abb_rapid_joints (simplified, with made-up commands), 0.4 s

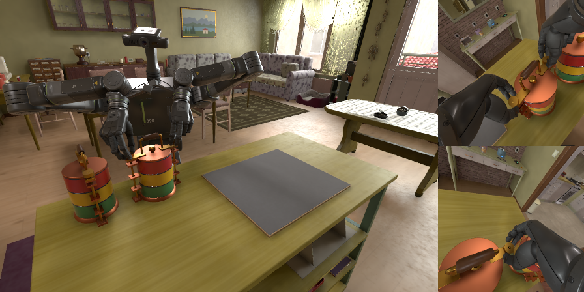R joints 121 41 -87 117 72 -94 102, 508 -127 183, 8 19 -98, 91 -41 0, 24, tips 14 27 124, 24 67 125, 6 66 125, -9 42 56, -22 42 51. L joints 138 32 -103 121 83 -66 94, 450 20 183, -2 -21 -98, -100 7 0, 24, tips 16 -28 124, 24 -67 125, 6 -67 125, -10 -42 56, -22 -42 51. Torso joints 169. Base. Camera 1186 -70 508, -85 30 -43, 33 94 1
T_ROB_R: MoveAbsJ [120.5,40.9,-87.2,117.1,72.1,-93.5,102.4], v10, fine, tool0;
T_ROB_R: g_MoveTo 24.5;
T_ROB_R: Set_thumb [14.2,27.4,124.1];
T_ROB_R: Set_index [24.5,67.3,125.1];
T_ROB_R: Set_middle [5.8,66.3,124.8];
T_ROB_R: Set_ring [-9.3,42.3,55.8];
T_ROB_R: Set_little [-22.0,42.3,50.6];
T_ROB_L: MoveAbsJ [137.8,31.8,-103.4,121.4,83.0,-66.3,94.4], v10, fine, tool0;
T_ROB_L: g_MoveTo 24.5;
T_ROB_L: Set_thumb [15.8,-27.6,124.0];
T_ROB_L: Set_index [23.7,-67.0,124.8];
T_ROB_L: Set_middle [5.6,-67.0,124.7];
T_ROB_L: Set_ring [-9.8,-42.4,55.7];
T_ROB_L: Set_little [-21.9,-42.2,50.9];
Set_torso [169.2];
Set_base [0.0,0.0,0.0];

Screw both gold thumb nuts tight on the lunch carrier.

T_ROB_R: MoveAbsJ [113.0,51.0,-80.2,110.8,88.0,-70.2,45.8], v150, fine, tool0;
T_ROB_R: g_MoveTo 32.9;
T_ROB_R: Set_thumb [14.2,22.5,124.0];
T_ROB_R: Set_index [23.9,71.1,125.0];
T_ROB_R: Set_middle [5.8,71.0,124.8];
T_ROB_R: Set_ring [-9.8,40.6,61.5];
T_ROB_R: Set_little [-21.1,39.2,56.1];
T_ROB_L: MoveAbsJ [143.9,16.6,-106.6,116.1,90.3,-85.0,132.2], v200, fine, tool0;
T_ROB_L: g_MoveTo 31.0;
T_ROB_L: Set_thumb [15.7,-24.1,123.9];
T_ROB_L: Set_index [23.7,-69.0,124.8];
T_ROB_L: Set_middle [5.5,-69.0,124.8];
T_ROB_L: Set_ring [-9.9,-41.9,57.2];
T_ROB_L: Set_little [-21.9,-41.2,51.9];
